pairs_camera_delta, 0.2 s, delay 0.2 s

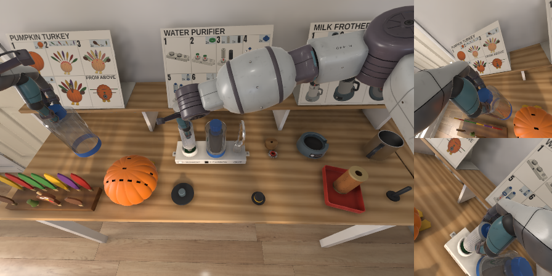R -86 -38 743, 4 62 78, -32 -73 60, 48, tips 21 24 153, 31 93 155, 5 92 154. L -428 -77 511, 4 61 79, 46 69 -56, 37, tips 22 -29 153, 30 -88 155, 5 -84 154. Camera 741, -4 -62 -79

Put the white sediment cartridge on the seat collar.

R: position x=+0 y=+7 z=+7 grip=-15 thumb thumb_x=+2 thumb_y=+23 thumb_z=-5 index index_x=-1 index_y=-17 index_z=-3 middle middle_x=+1 middle_y=-8 middle_z=-2 | L: position x=+0 y=+0 z=-1 grip=-15 thumb thumb_x=+3 thumb_y=-30 thumb_z=-9 index index_x=+0 index_y=+23 index_z=-7 middle middle_x=+0 middle_y=+6 middle_z=-1
